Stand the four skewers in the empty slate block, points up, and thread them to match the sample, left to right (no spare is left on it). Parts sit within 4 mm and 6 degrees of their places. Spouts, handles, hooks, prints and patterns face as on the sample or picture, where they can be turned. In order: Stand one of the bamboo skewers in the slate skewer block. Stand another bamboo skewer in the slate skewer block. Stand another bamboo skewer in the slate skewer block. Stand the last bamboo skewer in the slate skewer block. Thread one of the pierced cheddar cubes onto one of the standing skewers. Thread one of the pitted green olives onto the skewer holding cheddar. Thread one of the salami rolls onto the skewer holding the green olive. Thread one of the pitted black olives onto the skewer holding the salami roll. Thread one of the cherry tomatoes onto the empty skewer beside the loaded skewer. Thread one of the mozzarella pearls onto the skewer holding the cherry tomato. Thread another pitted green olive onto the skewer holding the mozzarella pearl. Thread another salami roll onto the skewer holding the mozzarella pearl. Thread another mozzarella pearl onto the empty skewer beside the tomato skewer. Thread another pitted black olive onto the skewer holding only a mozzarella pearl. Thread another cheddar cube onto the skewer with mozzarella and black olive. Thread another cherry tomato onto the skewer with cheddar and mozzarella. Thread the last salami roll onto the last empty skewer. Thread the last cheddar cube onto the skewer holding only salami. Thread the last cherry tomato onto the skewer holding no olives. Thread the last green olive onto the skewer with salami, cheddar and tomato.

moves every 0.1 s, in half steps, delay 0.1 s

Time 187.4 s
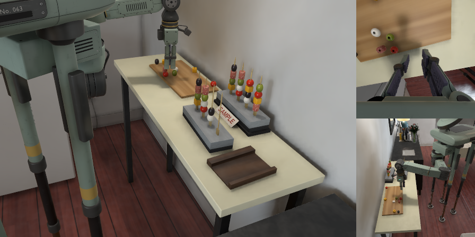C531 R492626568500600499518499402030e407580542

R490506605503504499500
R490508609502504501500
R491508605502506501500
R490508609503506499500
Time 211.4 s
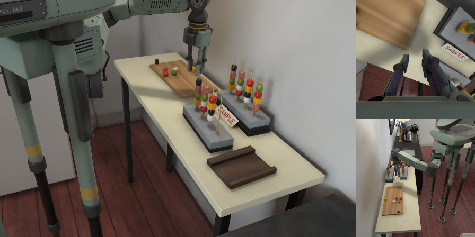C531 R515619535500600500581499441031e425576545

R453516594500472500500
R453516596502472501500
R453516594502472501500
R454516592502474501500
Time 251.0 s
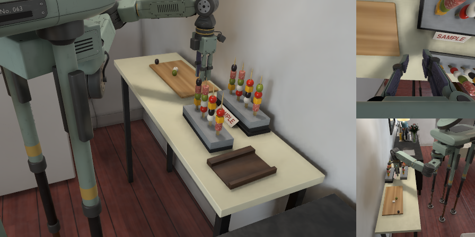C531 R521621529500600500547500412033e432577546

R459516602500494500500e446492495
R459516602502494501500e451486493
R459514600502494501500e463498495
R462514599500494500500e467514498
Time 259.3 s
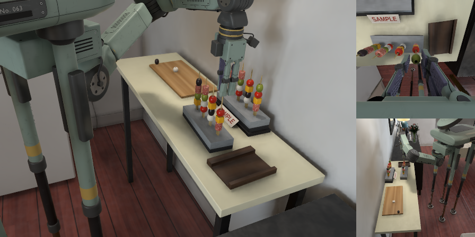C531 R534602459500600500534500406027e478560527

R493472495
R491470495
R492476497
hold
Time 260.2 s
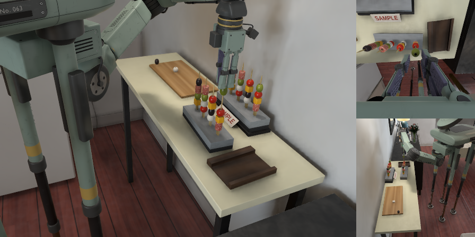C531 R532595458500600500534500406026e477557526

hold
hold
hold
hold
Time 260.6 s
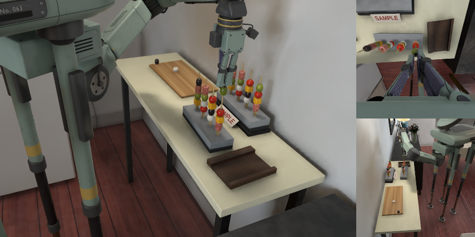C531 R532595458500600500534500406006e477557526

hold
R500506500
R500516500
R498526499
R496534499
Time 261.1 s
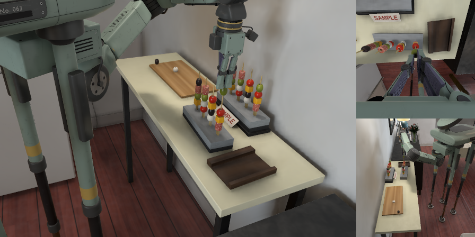C531 R532599458500600500534500406006e477558527

R496548499
R496556499e504528512
R498546499
R500530500
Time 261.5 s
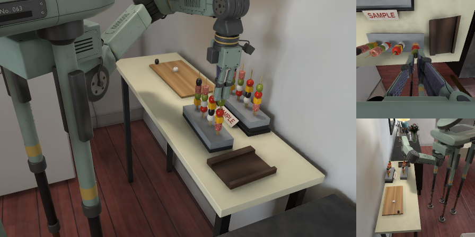C531 R532609458500600500534500406006e478562529

R500514500
hold
hold
R500500500500500500509
R498494499
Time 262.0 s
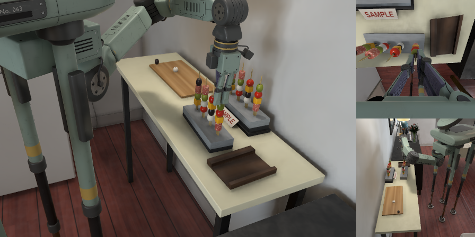C531 R531610458500600500534500406006e478563529

R494484498
R487474495
R462468488501500498500
R439462486503500492500
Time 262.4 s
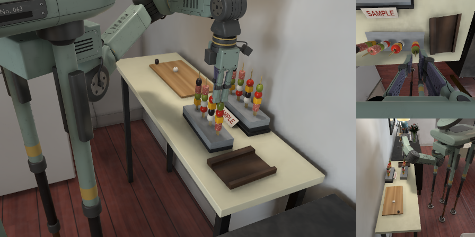C531 R528605456501600500534500406015e475560529

R433458492506500483500
R437454503510500474534
R443454509511500470500e439478516
R448456513511500470500e444484514
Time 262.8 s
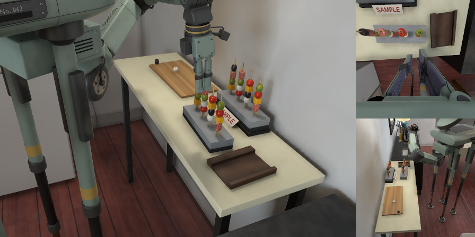C531 R514595456519598506534500406020e463554531

R455460513510500472500e447488511
R460464511509500476500e452490508
R471474509506500483500e469494504
R483486505503500491500e484498503
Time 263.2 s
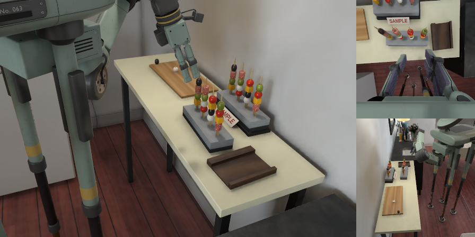C531 R505588458536592513534500406049e453552533

R493494502e494500500
R497496501501500498500e498500499
hold
hold
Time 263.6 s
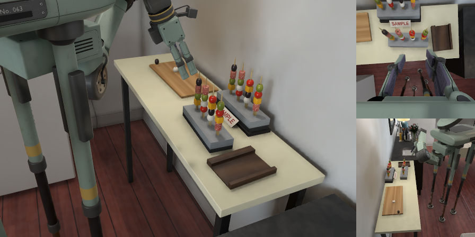C531 R504587459539591513534500406049e452552534

hold
hold
hold
hold
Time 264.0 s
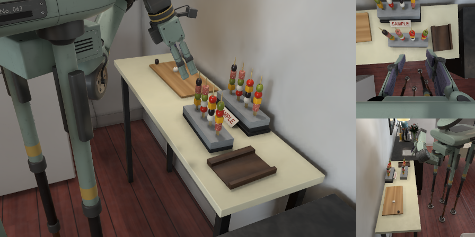C531 R504587459538591513534500406049e452552534

hold
hold
hold
hold
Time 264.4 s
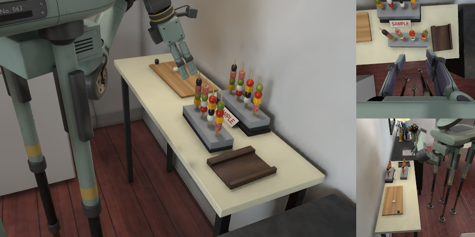C531 R504587459538591513534500406049e452552534

done
